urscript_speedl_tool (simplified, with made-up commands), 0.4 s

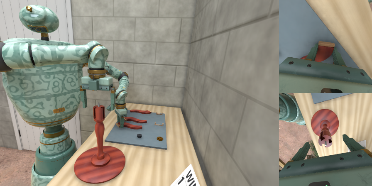R -159 221 556, 1 100 -1, 99 -1 -14, 110. L -110 479 886, 1 100 -1, -46 1 89, 46. Base. Camera 505, 1 27 96, 100 -4 0

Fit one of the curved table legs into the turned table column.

right: speedl(in_tool([0.049, 0.063, -0.242, -0.63, -0.22, -0.61]), a=5)
right: rq_move(1)
left: speedl(in_tool([0.015, -0.041, -0.177, 0.12, 0.09, 0.15]), a=5)
left: rq_move(171)
set_base([0.000, 0.000, 0.000])
